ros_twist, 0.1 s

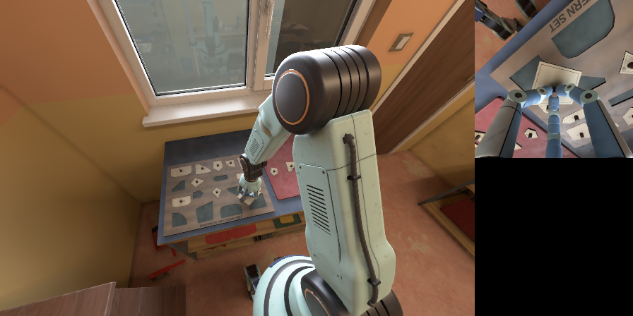R 360 67 68, 1 0 -100, 91 41 1, 7, tips 0 -11 146, 10 6 146, -10 5 146. Base. Head -13 52. Camera 45 193 754, 61 -14 -78, -22 -98 0

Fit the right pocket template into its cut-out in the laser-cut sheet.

twist: {linear: {x: -0.028, y: 0.300, z: 0.001}, angular: {x: 0.01, y: -0.03, z: 1.17}}
gripper: {position: 0.000}
thumb: {thumb_x: 0.000, thumb_y: 0.000, thumb_z: 0.000}
index: {index_x: 0.000, index_y: 0.000, index_z: 0.000}
middle: {middle_x: 0.000, middle_y: 0.000, middle_z: 0.000}
cmd_vel: {linear: {x: 0.000, y: 0.000}, angular: {z: 0.00}}
head: {pan: 0.00, tilt: 0.00}
